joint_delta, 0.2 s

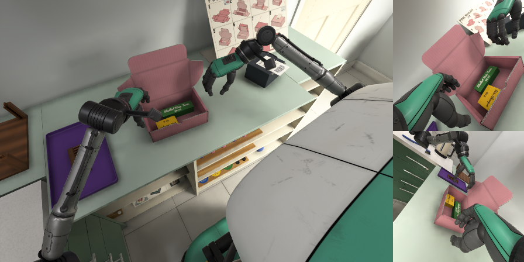R joints 65 52 -41 99 100 -75 -34, 524 -156 1003, 5 17 -98, 32 93 17, 26, tips 15 26 124, 21 68 125, 4 68 126, -12 68 122, -27 70 110. L joints 63 45 -43 113 55 -70 21, 562 100 1014, 22 -13 -97, -82 51 -25, 72, tips 15 -3 124, 21 -90 126, 4 -90 125, -13 -91 122, -27 -91 108. Torso joints 226. Base. Camera 144 133 1464, 49 -26 -83, -50 -86 -3

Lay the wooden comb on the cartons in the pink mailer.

R501499499499499500500501t500500500i501500501m500500500r500500500l500500500 L484568551423719523239501t500501500i500500500m500500500r500500500l500499500 B500500500
